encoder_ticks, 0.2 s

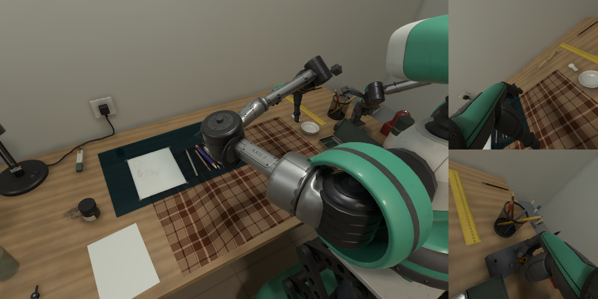R joints -37 111 16 114 48 -62 112, 466 -439 69, 1 0 -100, 58 -82 0, 9, tips 15 35 124, 24 58 125, 6 60 125, -10 41 57, -22 41 52. L joints 90 19 -77 106 48 -97 79, 495 -43 227, 0 0 -100, -100 0 0, 96, tips 15 12 123, 21 -106 124, 4 -106 125, -13 -107 122, -28 -104 102. Torso joints 224. Base. Camera -58 508 738, 64 -35 -68, -47 -88 1
1628,3306,2227,3344,2600,1337,3322,9,15,35,124,24,58,125,6,60,125,-10,41,57,-22,41,52,3074,2266,1174,3254,2595,945,2948,96,15,12,123,21,-106,124,4,-106,125,-13,-107,122,-28,-104,102,224,0,0,2048

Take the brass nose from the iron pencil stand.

1767,3239,2185,3379,2624,1291,3203,0,16,53,118,22,51,122,5,49,120,-10,41,57,-22,41,51,3074,2265,1173,3254,2594,944,2948,96,15,12,123,21,-106,124,4,-106,125,-13,-107,122,-28,-104,102,224,0,0,2048
